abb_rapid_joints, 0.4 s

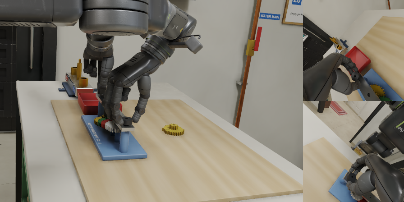R joints 97 19 -103 72 123 -108 -135, 438 -121 99, 0 -1 -100, -99 -15 0, 23, tips 15 27 124, 23 66 125, 6 65 126, -10 40 66, -21 39 60. L joints 109 13 -114 100 89 -102 157, 442 102 100, 0 0 -100, -25 -97 0, 23, tips 15 -27 124, 24 -65 126, 7 -65 126, -10 -40 66, -21 -39 60. Torso joints 298. Base. Camera 194 -827 355, 37 89 -28, 93 -36 10
T_ROB_R: MoveAbsJ [97.1,19.1,-102.9,72.2,123.2,-107.9,-134.9], vmax, fine, tool0;
T_ROB_R: g_MoveTo 23.3;
T_ROB_R: Set_thumb [15.1,27.4,124.1];
T_ROB_R: Set_index [23.4,66.0,125.1];
T_ROB_R: Set_middle [6.3,65.4,125.8];
T_ROB_R: Set_ring [-9.9,40.0,66.0];
T_ROB_R: Set_little [-21.1,38.8,60.0];
T_ROB_L: MoveAbsJ [109.2,13.2,-114.3,99.9,89.2,-102.0,157.2], vmax, fine, tool0;
T_ROB_L: g_MoveTo 22.8;
T_ROB_L: Set_thumb [15.1,-27.3,124.1];
T_ROB_L: Set_index [24.1,-65.0,125.6];
T_ROB_L: Set_middle [6.6,-65.3,125.7];
T_ROB_L: Set_ring [-10.0,-40.1,66.0];
T_ROB_L: Set_little [-21.4,-38.7,59.9];
Set_torso [298.3];
Set_base [0.0,0.0,0.0];

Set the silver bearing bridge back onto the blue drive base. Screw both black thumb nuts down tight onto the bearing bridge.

T_ROB_R: MoveAbsJ [96.2,22.9,-101.9,72.5,127.6,-101.9,-122.7], vmax, fine, tool0;
T_ROB_R: g_MoveTo 6.4;
T_ROB_R: Set_thumb [16.0,36.0,122.2];
T_ROB_R: Set_index [23.6,61.7,124.4];
T_ROB_R: Set_middle [6.3,58.5,124.0];
T_ROB_R: Set_ring [-9.9,40.0,65.0];
T_ROB_R: Set_little [-21.2,38.8,58.0];
T_ROB_L: MoveAbsJ [110.6,16.4,-115.5,107.8,80.1,-96.5,145.7], vmax, fine, tool0;
T_ROB_L: g_MoveTo 5.5;
T_ROB_L: Set_thumb [16.2,-36.8,122.4];
T_ROB_L: Set_index [23.1,-58.2,123.9];
T_ROB_L: Set_middle [5.7,-58.2,123.8];
T_ROB_L: Set_ring [-10.0,-40.1,64.0];
T_ROB_L: Set_little [-21.4,-39.7,57.9];
Set_torso [300.3];
Set_base [0.0,0.1,0.0];
